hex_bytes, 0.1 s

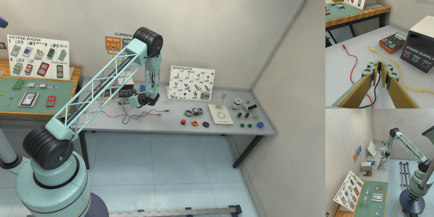R -141 1138 1198, -67 62 40, 59 12 80, 11. Base. Camera 1940, 12 69 72, 98 -17 0

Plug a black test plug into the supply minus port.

7F292880C7228148E9FFC800800800
